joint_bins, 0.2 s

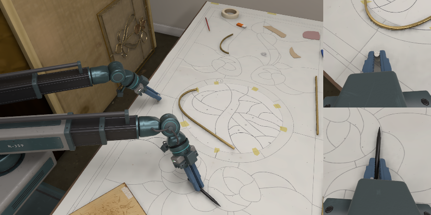R joints 62 79 79 -32 -67 58, 256 -799 16, -25 -57 -79, -92 40 0, 9. L joints -51 132 165 -1 -46 1, 598 -498 32, 45 -53 -72, -77 -64 -1, 11. Torso joints 475. Camera -261 -882 881, 66 28 -70, 39 -92 0

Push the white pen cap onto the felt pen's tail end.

128 128 128 128 128 128 0 128 128 128 128 127 128 0 128
